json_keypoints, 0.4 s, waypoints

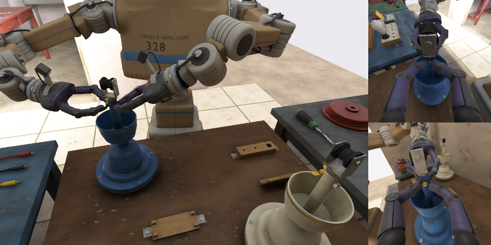R 447 -180 981, 24 96 -14, 94 -26 -20, 12, tips 0 -24 146, 0 5 144. L 448 -130 986, -17 -86 -49, -98 19 -1, 5, tips 0 10 146, 0 -11 146. Base. Camera 889 9 1263, -79 3 -61, 4 100 1
{"right": {"points": [418.8, -295.3, 997.3, 432.0, -175.7, 983.9, 462.2, -184.1, 977.4], "thumb": [0.0, -24.0, 145.6], "index": [0.0, 4.6, 143.9]}, "left": {"points": [468.0, -27.0, 1044.0, 436.0, -127.6, 985.6, 460.2, -132.4, 985.7], "thumb": [0.0, 10.5, 145.8], "index": [0.0, -10.8, 146.4]}, "base": [0.0, 0.0, 0.000]}

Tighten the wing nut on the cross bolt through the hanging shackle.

{"right": {"points": [414.8, -308.3, 1005.5, 428.3, -190.6, 980.3, 456.4, -194.8, 997.6], "thumb": [0.0, -26.0, 146.6], "index": [0.0, 4.1, 144.9]}, "left": {"points": [468.0, -27.1, 1043.9, 438.2, -128.2, 985.5, 457.8, -132.0, 985.6], "thumb": [0.0, -0.3, 141.6], "index": [0.0, 6.9, 137.8]}}
